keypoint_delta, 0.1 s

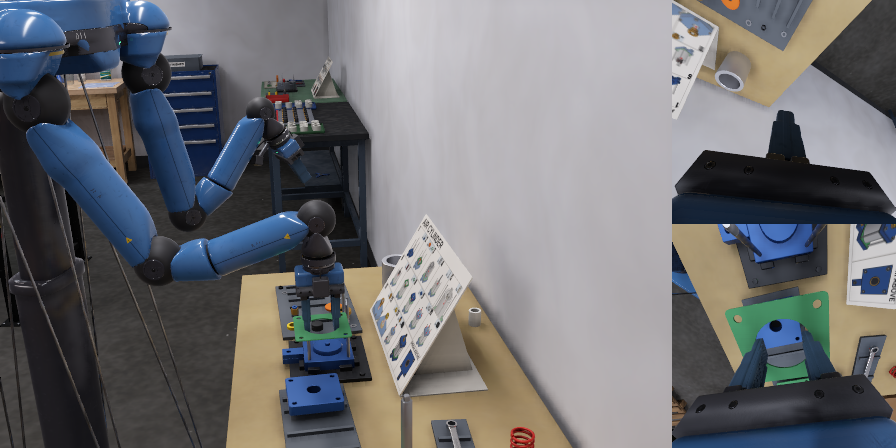R -52 662 1319, 0 100 -1, 99 0 10, 47. L -103 509 1907, 46 86 24, -46 0 89, 0. Base. Camera 843, -1 32 95, 100 3 0

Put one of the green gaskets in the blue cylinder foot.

R504480551493500500502501500 L500500500 B500500500
